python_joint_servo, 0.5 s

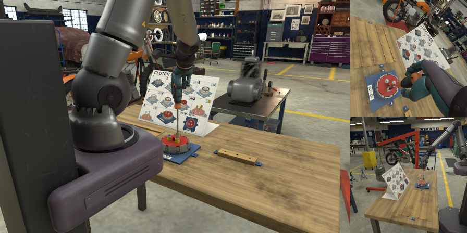R joints 18 24 32 114 32 20 -68, 495 147 238, -1 -1 -100, 67 74 -1, 37, tips 15 21 124, 24 73 125, 6 73 125, -10 40 66, -21 39 59. Torso joints 797. Base. Camera -222 -419 489, 73 59 -34, 63 -78 0
arm.servo_j([0.323, 0.420, 0.551, 1.984, 0.565, 0.345, -1.194])
arm.gripper.move(0.037)
arm.move_thumb(0.015, 0.021, 0.124)
arm.move_index(0.024, 0.073, 0.125)
arm.move_middle(0.006, 0.073, 0.125)
arm.move_ring(-0.010, 0.040, 0.066)
arm.move_little(-0.021, 0.039, 0.059)
torso.move(0.797)
base.move(0.000, 0.000, 0.000)

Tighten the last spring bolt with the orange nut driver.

arm.servo_j([0.371, 0.778, 0.721, 1.510, 0.153, 1.183, -1.899])
arm.gripper.move(0.036)
arm.move_index(0.024, 0.072, 0.125)
